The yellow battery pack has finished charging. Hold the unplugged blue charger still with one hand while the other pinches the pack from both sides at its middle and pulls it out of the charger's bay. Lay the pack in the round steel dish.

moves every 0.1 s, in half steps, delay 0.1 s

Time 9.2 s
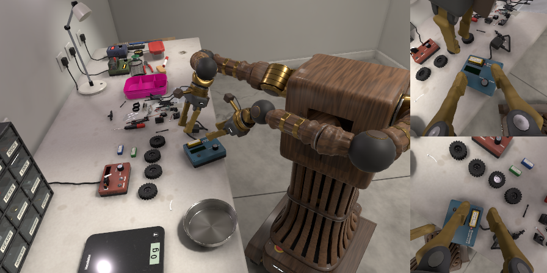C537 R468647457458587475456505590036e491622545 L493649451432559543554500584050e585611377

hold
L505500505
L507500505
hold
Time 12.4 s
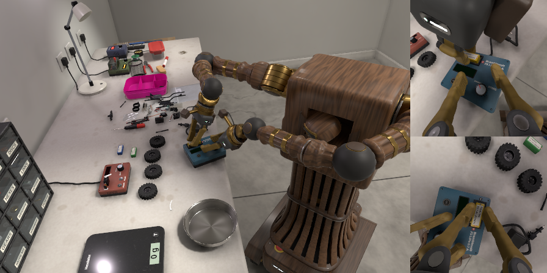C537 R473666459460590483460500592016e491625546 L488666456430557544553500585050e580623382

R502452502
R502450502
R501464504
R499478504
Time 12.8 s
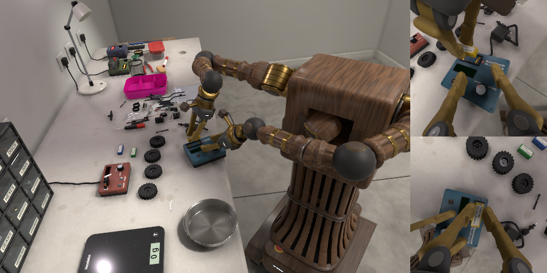C537 R473658459460590482460500592016e491623545 L487666456430557544553500585050e580623382

R499488504500500500500
hold
hold
hold
hold
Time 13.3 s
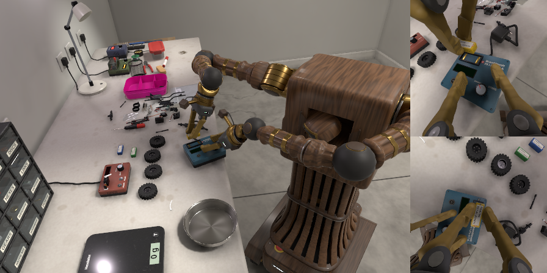C537 R473657459459590482460500592016e491623545 L487666456430557544553500585050e580623382

hold
R499500504
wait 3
R502478490 L504508503
R505456474 L506492501
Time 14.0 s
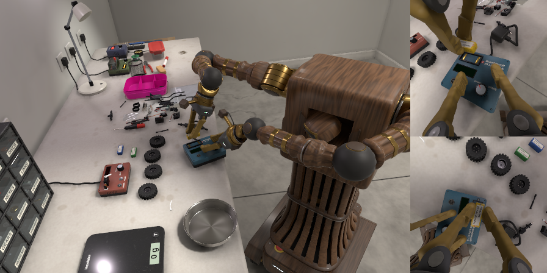C537 R473657459459590482460500592016e491623545 L487666456430557544553500585050e580623382

R511442441500494500500 L515468495
R517440410500486500500 L532442484
R524448386500478500500 L553426467
R526460373498474500500 L570426452
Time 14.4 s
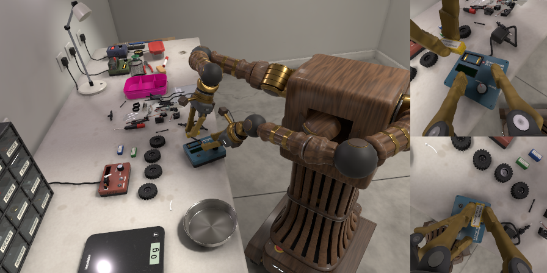C537 R474648449460590481456499590016e487609533 L490660454431558543553500585050e583617379

R527474367498470500500 L583440440
R528482365498470500500e487440365 L592452432
R526490362498470500500e489458364 L598470425
R528496363498470500500e495468363 L600480421
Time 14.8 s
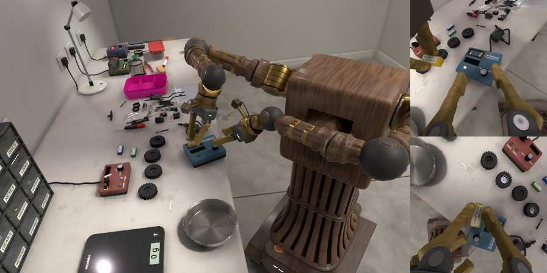C537 R477644427464590476443499582016e485598515 L502651444431558543553500585050e595610366

R528504363498470500500 L601492419
R528508365498470502500 L600500421
R526516364498470502500 L593506426
R525522366496468501500 L584508434
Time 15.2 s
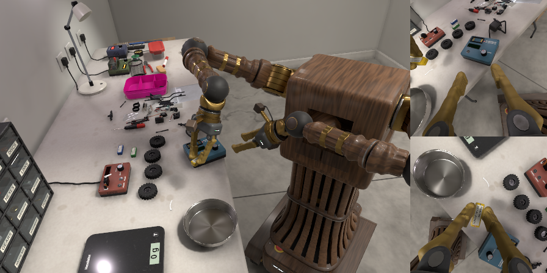C537 R481644405469590470430499571016e486593495 L518649430431558543553500585050e612610354

R525534368496468499500 L567508448
R524542374498470500500 L552508461
R521554390498472500500 L535508478
R519560410498476502500
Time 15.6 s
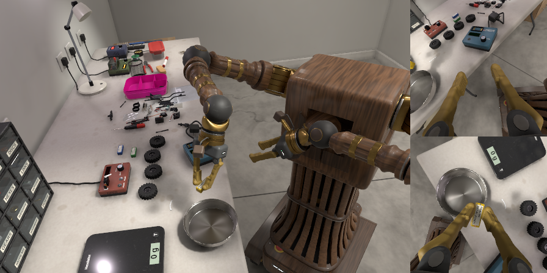C537 R485650383474590465419500558016e488595477 L528650421431558543553500585050e624610349

R513562439498480502500 L508502500
R509556465498484500500
R505540485
R501520496498494500500
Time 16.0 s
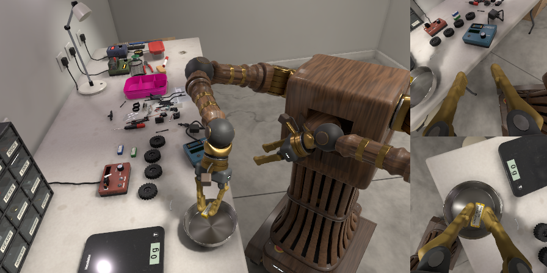C537 R487659373478590462413500549016e489600470 L529651419431559543553500585050e625610348

hold
hold
hold
hold
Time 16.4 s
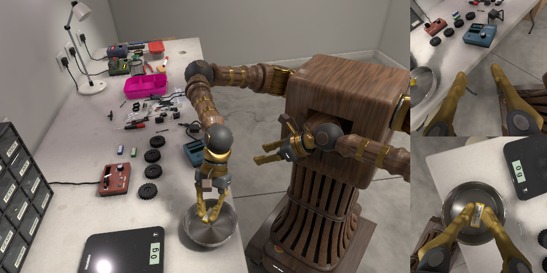C537 R486661372479590461412500548016e488601470 L529651419431559543553500585050e625610348

hold
R504498503
R506498503
hold
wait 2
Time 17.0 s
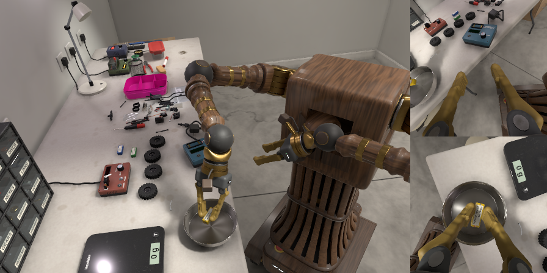C537 R487661372479590461412500548016e488601470 L529651420431559543553500585050e625610349

R501518504
R501536504
R501550504502500502500
R502548502
R504536503
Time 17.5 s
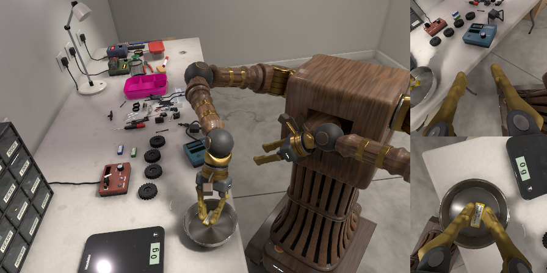C537 R487667372479590461412500548016e488603469 L529651420431559543553500585050e625610349

R504524503
R501514504
hold
hold
